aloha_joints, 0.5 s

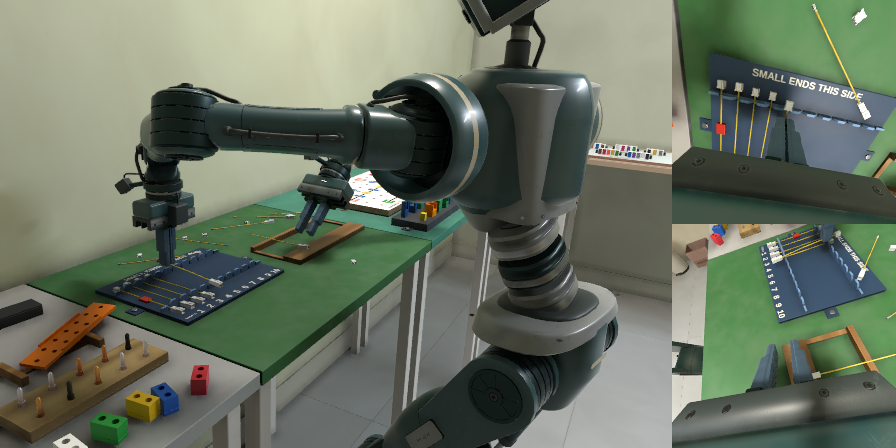R joints 61 21 -72 96 -91 61 -36, 411 94 74, -13 70 -70, 98 17 -1, 19. L joints 98 57 -114 85 95 -74 41, 500 372 48, 0 1 -100, 25 -97 -1, 1. Torso joints 349. Base. Camera -419 870 446, 66 -69 -30, -71 -70 4
[1.704, 0.998, -1.984, 1.485, 1.666, -1.283, 0.712, 0.01, 1.057, 0.364, -1.254, 1.673, -1.594, 1.059, -0.635, 0.17, 0.349, 0.000, 0.000, 0.000]

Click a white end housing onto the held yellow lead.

[1.641, 0.979, -1.987, 1.457, 1.649, -1.227, 0.719, 0.11, 1.092, 0.556, -1.269, 1.986, -2.034, 1.095, 0.182, 0.17, 0.349, 0.000, 0.000, 0.000]
